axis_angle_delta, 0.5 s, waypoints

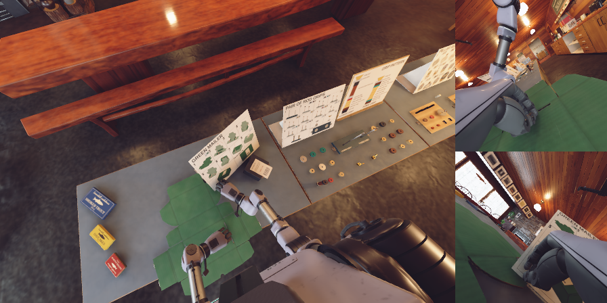R 353 -29 828, 61 32 -72, 60 41 69, 1, tips 15 37 124, 21 53 124, 5 53 123, -11 54 120, -30 58 109. L 92 37 811, 0 -40 -92, -9 91 -40, 0, tips 16 -50 119, 21 -58 125, 5 -56 123, -12 -57 122, -30 -58 109. Base. Head -25 68. Camera 211 -23 1750, 33 -16 -93, -42 -91 0

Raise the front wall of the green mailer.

right position: 1.0 -0.2 0.1; rotation: -0.32 -0.84 -0.43 0.2; gripper: 1.1; thumb: 0.0 0.0 0.0; index: 0.1 1.0 0.3; middle: 0.0 1.1 0.6; ring: 0.0 0.8 0.4; little: 0.0 0.0 0.0
left position: -0.5 -0.1 -1.4; rotation: 0.82 0.55 -0.13 1.4; thumb: 0.0 0.2 0.1; index: -0.1 0.7 -0.2; middle: 0.0 0.3 0.0; ring: -0.1 -0.1 0.0; little: 0.0 0.0 0.0
base: 0.0 0.0 0.0
head: -0.1 0.0
